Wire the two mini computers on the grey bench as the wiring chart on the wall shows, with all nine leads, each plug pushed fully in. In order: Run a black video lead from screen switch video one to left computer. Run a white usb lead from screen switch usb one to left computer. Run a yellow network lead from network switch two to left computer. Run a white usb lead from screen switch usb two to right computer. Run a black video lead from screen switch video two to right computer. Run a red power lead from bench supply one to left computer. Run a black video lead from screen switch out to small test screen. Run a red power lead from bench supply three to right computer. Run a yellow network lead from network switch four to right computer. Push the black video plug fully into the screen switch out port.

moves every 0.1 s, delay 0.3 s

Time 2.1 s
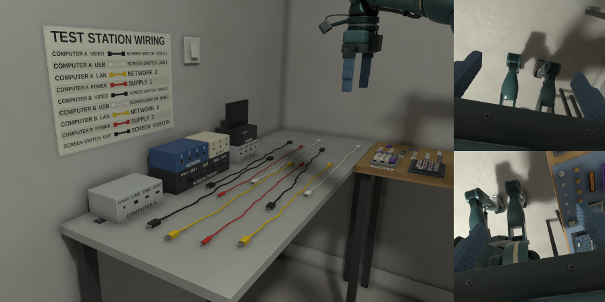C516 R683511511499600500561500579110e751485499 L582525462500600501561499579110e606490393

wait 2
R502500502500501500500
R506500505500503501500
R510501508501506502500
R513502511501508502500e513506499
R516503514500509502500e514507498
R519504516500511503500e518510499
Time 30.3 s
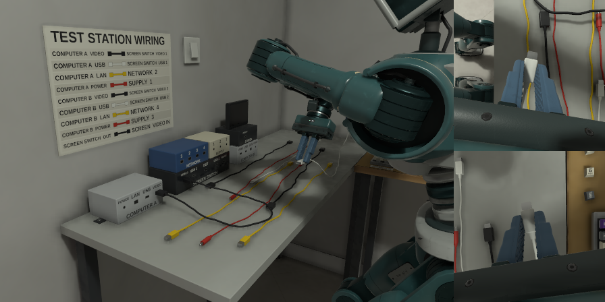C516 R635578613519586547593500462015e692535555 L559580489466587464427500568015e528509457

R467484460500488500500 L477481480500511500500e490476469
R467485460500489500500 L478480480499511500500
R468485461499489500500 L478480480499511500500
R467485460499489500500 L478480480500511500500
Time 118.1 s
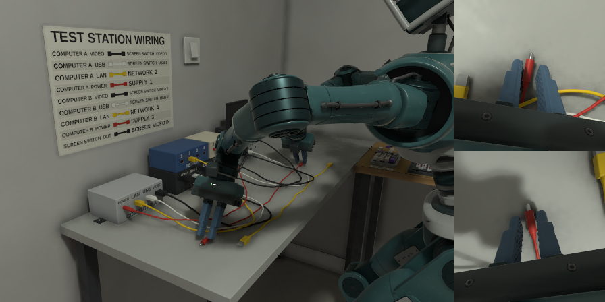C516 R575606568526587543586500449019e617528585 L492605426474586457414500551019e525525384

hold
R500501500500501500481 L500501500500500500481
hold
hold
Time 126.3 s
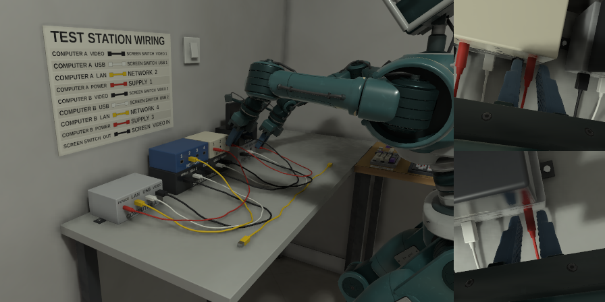C516 R537598597456586526553501585020e630524591 L507582549457586527553500585019e527521460

R523490487500515499500e506490500 L507492453499487500500
R522494488500517499500 L504498451499482500500
R521497488500517500500 L503500451500481499500
R522499487500517500500 L503501451500481499500
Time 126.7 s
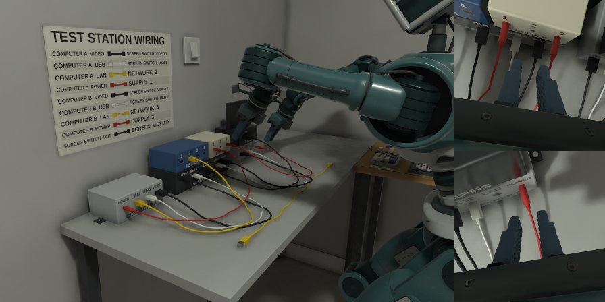C516 R545589591459586531561501579021e637519592 L512573536455586526550500587020e523513449

R523501487500517499500 L502502450499481500500
R522501487500517499500 L502502451499481500500
R522501487500517499500 L503501451499481499500
R522501487500517500500 L503501450499480500500
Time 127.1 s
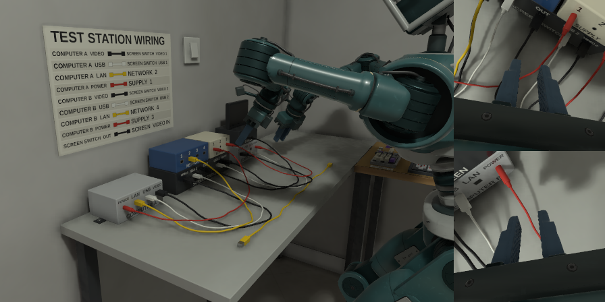C516 R556588585470586541581501558023e638517592 L514573512450586512521499598022e520510437

R522501487499517500500 L503501450499480500500
R522501487499517500500 L502501451500481500500e501497471
R522501487500517499500 L502501451500481500500
R522501487500517499500 L503501451499481499500
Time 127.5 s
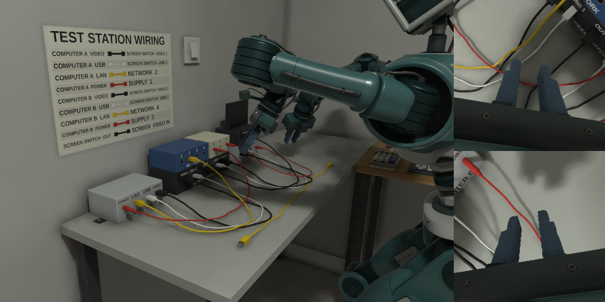C516 R566588579482586547594501535023e636517592 L515573490449586496492500600022e518509425

R522501487500517500500 L503502451499481499500
R522501487500517500500e494499498 L503501451499481500500
R523501487500517499500 L503500451500481500500
R523501487500516499500 L503502452500481500500
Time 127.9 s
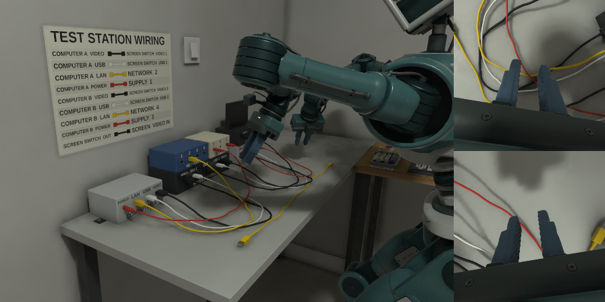C516 R576588573495586550600501509023e634518592 L516573468453586483465500594022e519509410

R522501488500517500500 L503504452499481499500
R522502489500517500500 L502510455499482499500
R522504489500517499500 L500521459499482500500
R522508491500517499500 L498532467499482500500
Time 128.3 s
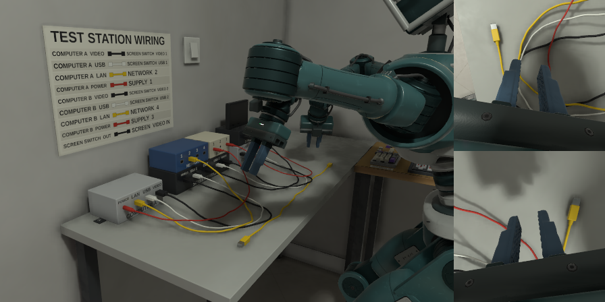C516 R586589567508586550599501483023e632518591 L517574447460586470439499579022e523512393

R521512495500517500500 L496540478500483500500e503514492
R518515500499513500500 L496539487500488500500e499511499
R513517504499507499500 L497531492e498508503
R507513505 L499519496500499500500e499506501
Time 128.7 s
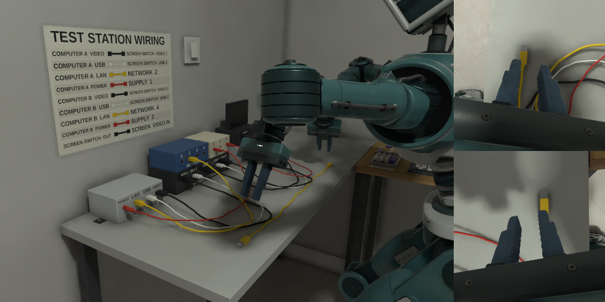C516 R596592563521586546591501458023e632521591 L517585430470587460420500560022e528520380

R503506503 L499508499e499502501
hold
hold
hold
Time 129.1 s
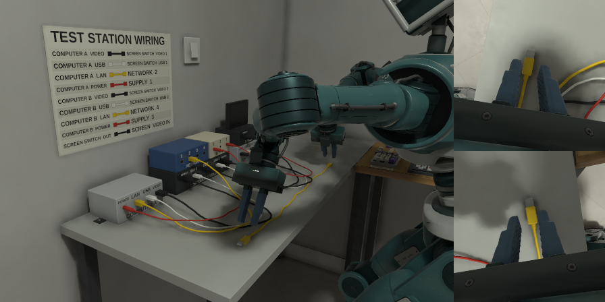C516 R601598564526587543586500450023e635525592 L516597427474586457415501553022e528524380

R501508502500501501500 L499507498
R502515504500502501500 L498515497
R502519504500503500500 L498519497
R501518502 L499518498
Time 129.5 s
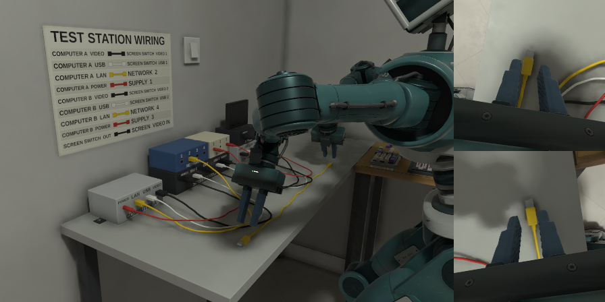C516 R601598564525587543586500450023e635524592 L515597427474586457415500553022e527524380

R501514500 L500515499
R500509500 L500510500
R500505500
L500501500
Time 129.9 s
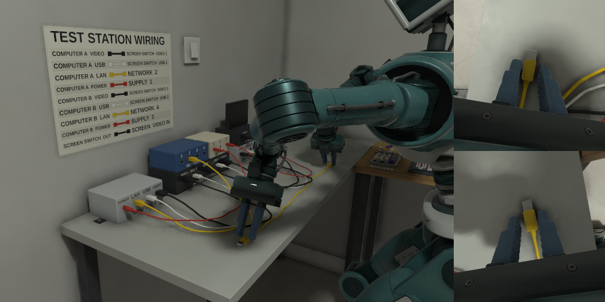C516 R602606566527587542585500447023e635528593 L515605426474586457415501553022e527526381

L500501500500499500500
R500502500500500500478 L500501500500499500478
hold
hold
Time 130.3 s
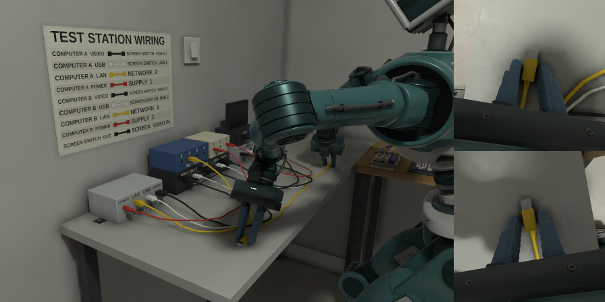C516 R602607566526587543585500447023e634529592 L515607426473586457415500553022e526527382

hold
hold
hold
R500490501 L500489500
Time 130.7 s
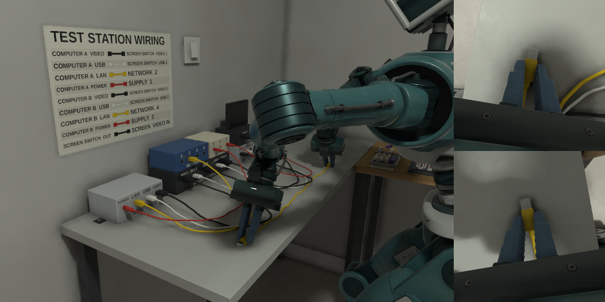C516 R602607566526586543585501447013e634529592 L515607426473586457415500552013e526527382

R501476500 L501476500
R505462496500499500500 L506462499500501500500
R509455491500498500500 L512455497500502500500
R514454485500498499500e505469498 L518455494500503500500
R515458483500497499500e502464495 L522459496499504500500e509490489
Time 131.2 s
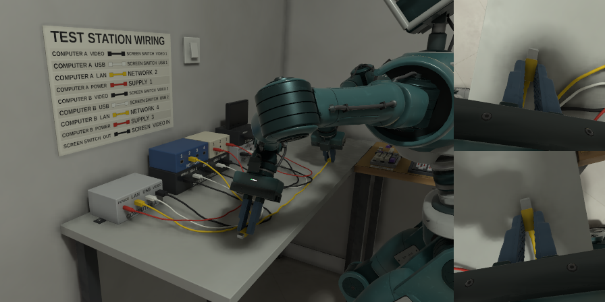C516 R602600566526587542585501447013e636527593 L515600426474587457415500553013e527526380

R501471490500492499500e497470493 L515471511499508500500e496486509
R484484499500486499500e491477492 L506483529499514500500e483484526
R476491504500483499500e490484494 L502490537499517499500e481484534
R475491504500483500500 L503491536500517499500
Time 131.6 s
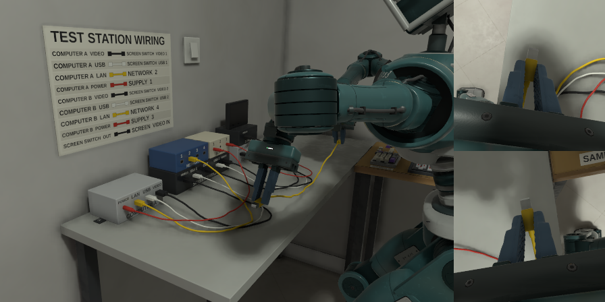C516 R607583560524587543587501450013e639515592 L522583424471587459418499557013e532522373

R475492504500483501500 L505490535500517500500
R475493506500483501500 L505490535501517500500
R474495507500483500500 L505491535501517500500
R474495507500483500500 L504490535500517500500
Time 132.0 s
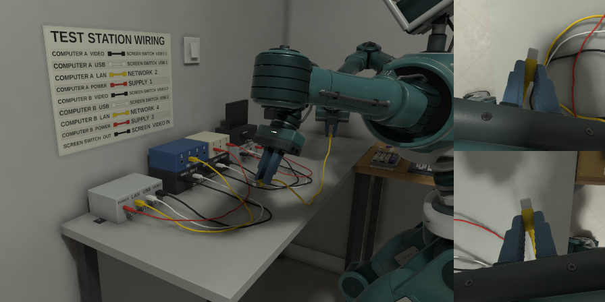C516 R597577561513587548597500475013e636507590 L525576440462586467436501577013e525515386

R475497507500483501500 L504490536500517500500e495487529
R475499508500483501500 L503491536500517500500e496487525
R475500509500483500500 L501491535500518500500e498491523
R475501510500484500500 L498492536501518500500e499493520
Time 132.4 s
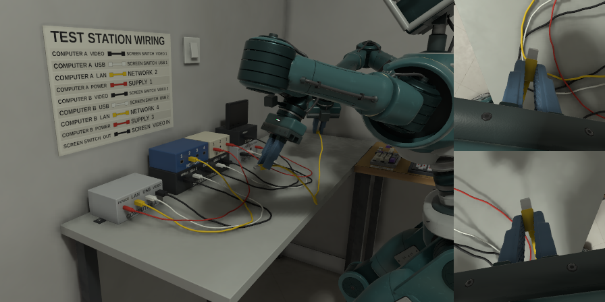C516 R586574564500587550600500501013e635506589 L527571456454586478458501591013e521510400

R476503510500483501500 L494494536501517499500
R477504510500483501500 L491495535500517500500
R477505511500483500500 L487496534500517500500
R477506512500483500500 L484498533500517500500
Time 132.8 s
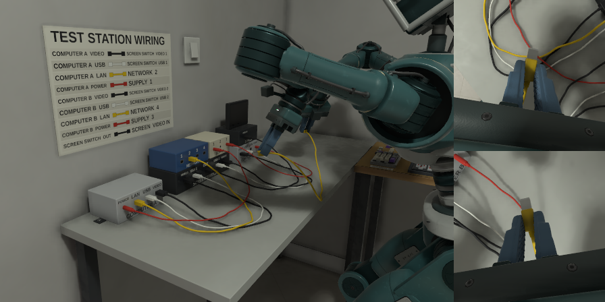C516 R574574568487586548596500527013e635507589 L527568472450586491484500599013e520505411

R477507512500483500500 L481499532501518500500
R478507512500483500500 L479500530501518500500
R477507512500483501500 L477501529501517500500
R477508512500483501500 L475502528501517500500
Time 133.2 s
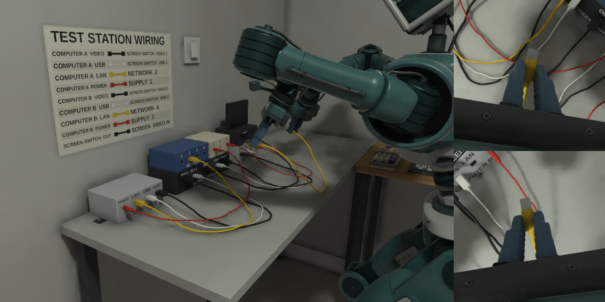C516 R565576572476587544588500548013e637509591 L522566486450587502507501600013e520505417

R478508512500484500500 L475503527500517500500
R478507512500484500500 L474504526500517500500e499504506
R476509513500485501500 L471506527500514500500
R475511514500487501500 L469507526501510500500
